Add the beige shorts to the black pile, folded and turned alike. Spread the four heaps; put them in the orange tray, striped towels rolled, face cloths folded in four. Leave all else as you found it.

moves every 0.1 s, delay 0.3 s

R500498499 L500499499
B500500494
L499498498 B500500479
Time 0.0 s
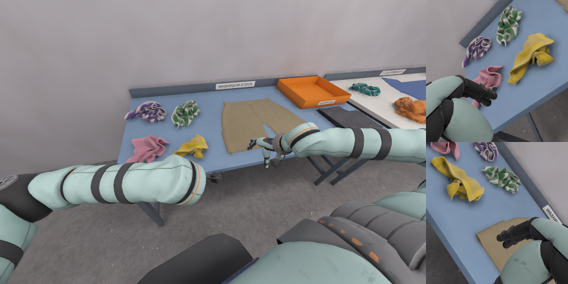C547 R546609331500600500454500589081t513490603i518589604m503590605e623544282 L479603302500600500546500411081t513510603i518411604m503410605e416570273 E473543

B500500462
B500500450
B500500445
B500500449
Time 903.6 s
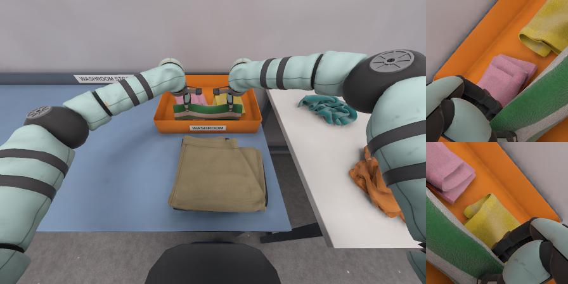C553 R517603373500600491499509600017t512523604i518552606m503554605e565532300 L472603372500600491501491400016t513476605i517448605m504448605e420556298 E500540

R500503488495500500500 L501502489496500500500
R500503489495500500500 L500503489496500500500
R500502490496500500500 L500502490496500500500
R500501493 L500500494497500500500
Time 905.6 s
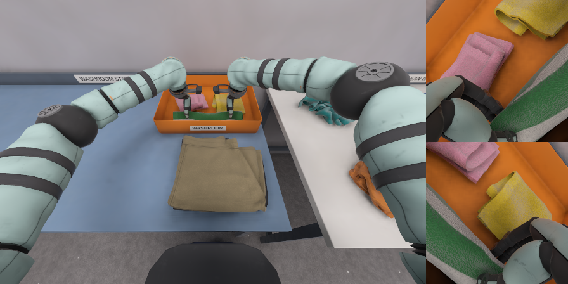C553 R517606365500594467499533594017t512523604i518552606m503553605e563538301 L472606365500594467501467406016t513476605i517448605m504448605e425556299 E500540

R500506506499500500500 L500505506
L500503502
hold
L500498498
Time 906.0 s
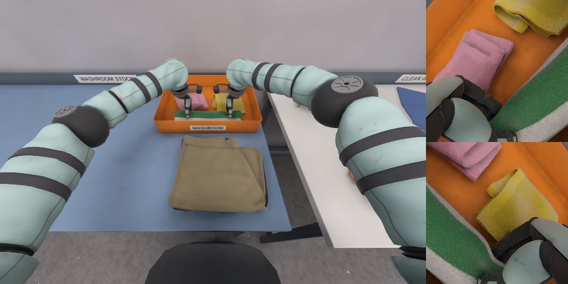C553 R517609369500593463499537593017t512524604i518552606m503553605e557543302 L472609369501593463501463407016t513476605i517448605m504448605e431558300 E500540

hold
R501499498
hold
R501499498
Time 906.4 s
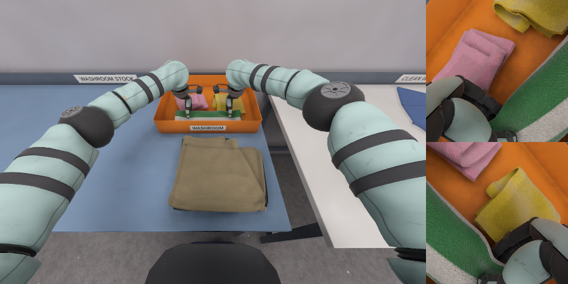C553 R517610370500593462499538593017t512524604i518552606m503553605e555545302 L472610370501593463501463407015t513476605i517448605m504448605e432558300 E500540

R502500497
hold
hold
hold
R500498498501500500500t500500501i500501499m500501500 Lt500501500i500498500m500499500
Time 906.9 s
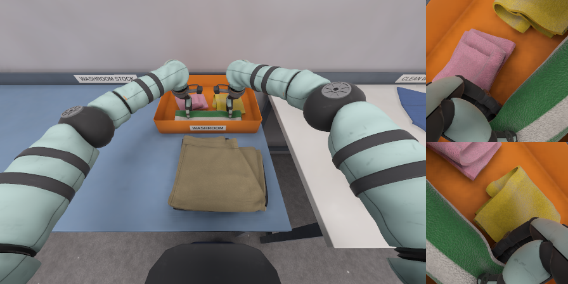C553 R518611370500593462499538593017t513524604i518552606m503553605e556545302 L472610370501593463501463407015t513476605i517448605m504448605e432558300 E500540

R500498499503500500500t500494501i500508500m500508501 L500498499502500500500t500507500i501491501m500492501
R501498499504500500500t500487500i500516500m500515500 L500498499504500500500t500514500i500484500m500484500
R501497498504500500500t500485500i500517500m500516500 L500497498504500500500t500515500i500483500m500483500
R500496499505500500500t500486499 L500496499504500500500t500514500
R500496499505500500500t500490499 L500496500505500500500t500510499
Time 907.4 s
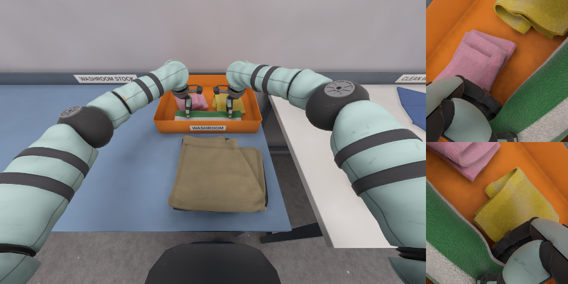C553 R518611371500594465499535594024t513521605i518556606m503557606e556545302 L472610370501594465501465406023t513479605i518443606m504444605e432558300 E500540

R501495499505500500500t500493499 L500496500506500500500t500504500
R501495500506500500500e502493499 L500495499506500500500t500500499
R501494500507500500500t500500499 L500493499507500500500t500498500
R500492499507500500500t500503500 L500492500507500500500
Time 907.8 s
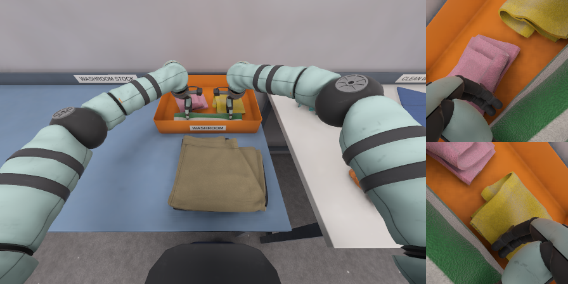C553 R518610371500596472499528596053t513506604i518571605m503571605e560542302 L472610371500596472501472404052t513494604i517429605m504429605e428558300 E500540

R500491499507500500500 L500491500506499500500
R500489500507500500500t500503501 L500490500506500500500
R500488500507500500500 L500488500507500500500e494494499
R500485500507500500500 L500485499507500500500
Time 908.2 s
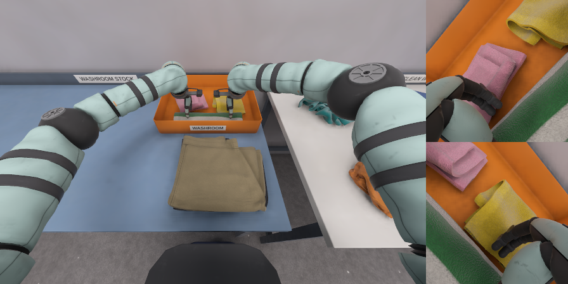C553 R518608372500598482499518598053t513505604i518571605m503571605e562537301 L472607372500598482501482402051t513493604i517429605m504429605e424558299 E500540

R500482501506500500500 L500482501507500500500
R501480503506500500500 L500480503507500500500
R501482505508500500500 L500482505508500500500
R500484507508500500500 L500485507508500500500
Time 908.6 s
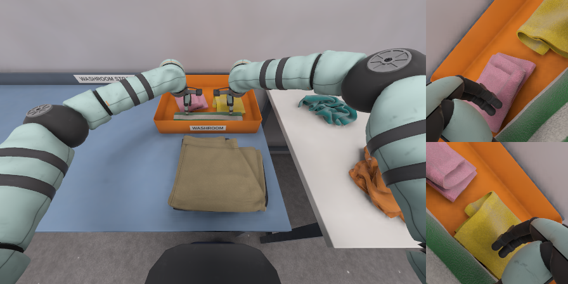C553 R518602373500600492499508600051t513507605i518571605m503571605e565532300 L472602372500600492501492400051t513493604i517429605m504429605e420555298 E500540

R500491504505500500500 L500490505
R500496500
L500498499501500500500
hold
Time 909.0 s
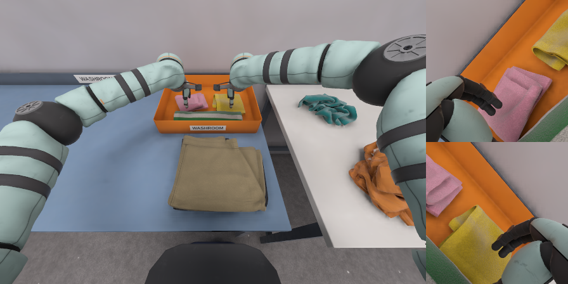C553 R518596377500600503499497600051t513508605i518571605m503571605e566528299 L472595376500600503501503400051t513493604i517429605m504429605e418553298 E500540

hold
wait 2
R500498499
hold
hold
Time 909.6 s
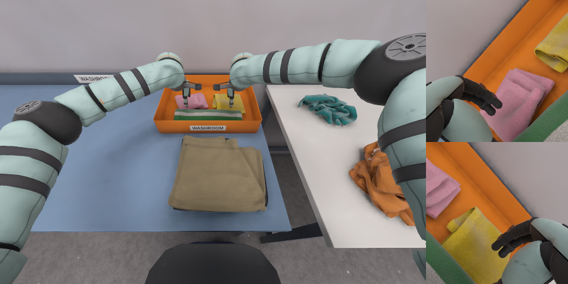C553 R518595377500600504499496600051t513508605i518571605m503571605e566527299 L472595376500600504501504400051t513493604i517429605m504429605e418553298 E500540

R502497502t500502500i500497500m500497500 L496487491501500500500
R503495505501500500500t500505500i500495500m500495500 L491476483502500500500
R503494505m500495500 L490472481502500500500
R503494505t500504500i500495500m500495500 L490471481502500500500
R503495506501500500500t500504500i500495500m500495500 L490471481502500500500
R504496506t500504500i500495500 L489474481501500500500
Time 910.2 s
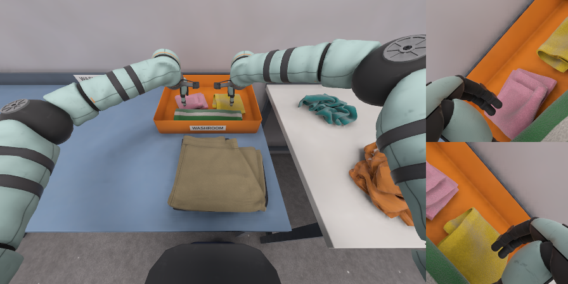C553 R518595378500600504499496600047t513509605i518569605m503569605e565528299 L470591373500600505501505400051t513493604i517429605m504429605e414551296 E500540

R503498504t500504500i500497500m500497500 L485482476501500500500
R501499503501500501500i500497500 L481489471502500500500
R501499502t500510498i500493499m500496499 L478492469
R501500502501500500500t500502500i500499500m500499500 L477494468501500500500
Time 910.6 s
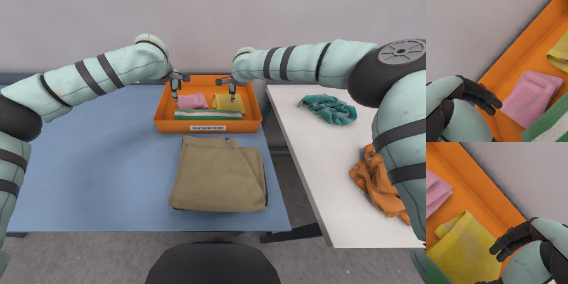C553 R520593382501600505499495600037t513514605i518563605m503563605e565529299 L465579365500600509501509400051t513493604i517429605m504429605e405545293 E500540

R501500502t499500500i500502500 L478494468501500500500
R502500502m500502500 L478494468501500500500
R502501502501500500500t500498500 L478494468
R501501501m500501500 L478494468501500500500
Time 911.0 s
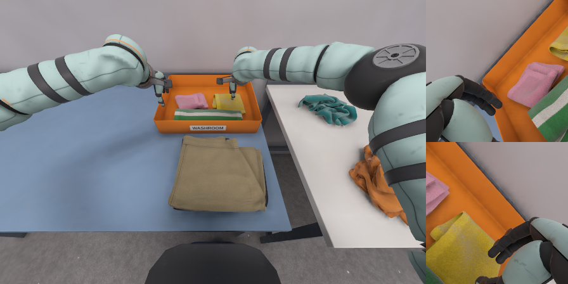C553 R520594383500600506499494600026t513521604i518557605m504560605e564531300 L456576352500599512501512401051t513493604i517429605m504429605e392542284 E500540

R502500501 L479493468
R502500502 L479494468501500501500
R502500502501500500500 L479493469
R502500502 L480494471501499500500
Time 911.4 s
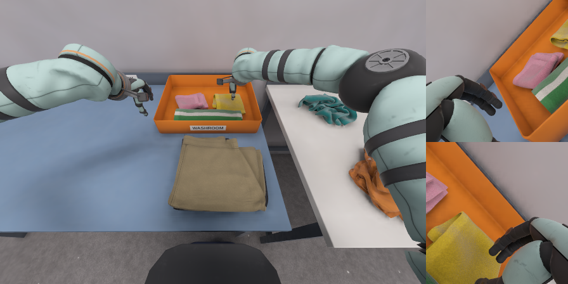C553 R520594385500600506499494600032t513518604i518562605m503562605e564532300 L446574339500599515501515401051t513493604i517429605m504429605e381539271 E500540

L488496481
hold
R501500499
hold
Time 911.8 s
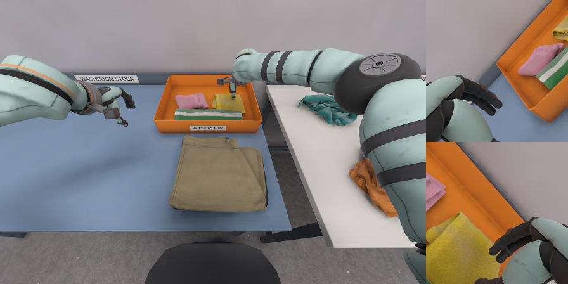C553 R521595387500600507499493600032t513518604i518562605m503562605e563534301 L436572326500598518501518402051t513493604i517429605m504429605e373533255 E500540

hold
hold
R501497497 L501497498
L501497498
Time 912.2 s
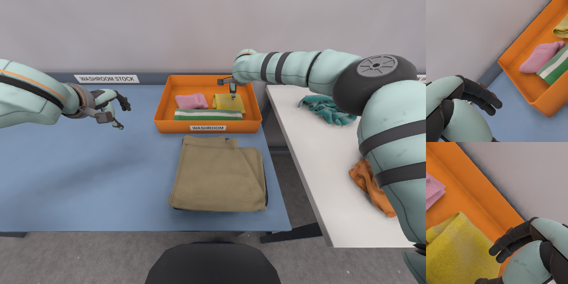C553 R521596387500600507499493600032t513518604i518562605m503562605e563534301 L435572325500598517502517402051t513493604i517429605m504429605e372533253 E500540

hold
hold
R502498498
R503498498
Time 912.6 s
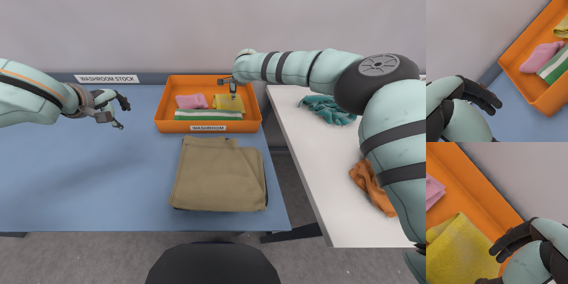C553 R521595387500600507499493600032t513518604i518562605m503562605e563534301 L435571324500598517501517402051t513493604i517429605m504429605e372532253 E500540

R504498498 B500500502
R506498498500501500500 B500501504
R508498498 B500501504
R510498497500501500500 B500501505
R513499496500502500500e505497499 B500502507
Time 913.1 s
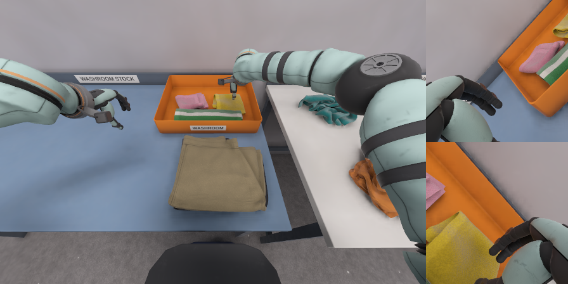C553 R522595387500600507499493600032t513518604i518562605m503562605e564533301 L435571324500598517501517402051t513493604i517429605m504429605e372532253 E500540

R514498497 B500503509
R515498496500502500500 B501503510
R517498496500502500500 B501503511
R519498496500502500500 B500504512
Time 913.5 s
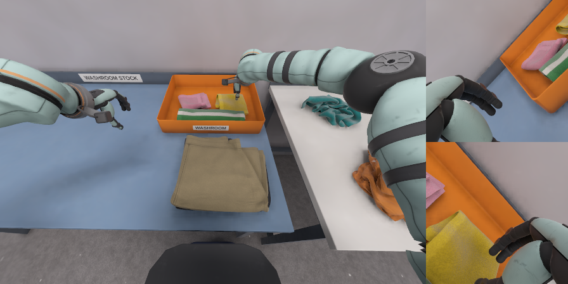C553 R526595386500600507501493600032t513518604i518562605m503562605e566532300 L435571324500598517501517402051t513493604i517429605m504429605e372532253 E500540

R522498495500503500500 B500504513
R523498493500503500500 B500504513
R524499493500503500500 B500504515
R526499494500503500500 B501505516
